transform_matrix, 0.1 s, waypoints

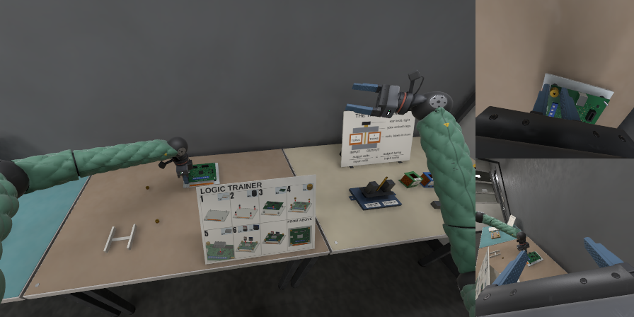R 793 -369 477, 46 89 -7, 87 -43 23, 110. L 777 285 41, 0 0 -100, 98 22 0, 22. Base. Camera 147 2 766, 74 3 -67, 4 -100 0
right matrix: -0.176 0.870 0.460 0.793 0.168 -0.434 0.885 -0.369 0.970 0.233 -0.070 0.477; gripper: 0.110
left matrix: -0.222 0.975 0.001 0.777 0.975 0.222 -0.004 0.285 -0.004 0.000 -1.000 0.041; gripper: 0.022
base: 0.000 0.000 0.000

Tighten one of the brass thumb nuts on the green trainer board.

right matrix: -0.176 0.870 0.460 0.793 0.169 -0.434 0.885 -0.369 0.970 0.234 -0.070 0.477
left matrix: -0.342 0.940 0.001 0.776 0.940 0.342 -0.003 0.285 -0.003 0.000 -1.000 0.041; gripper: 0.000
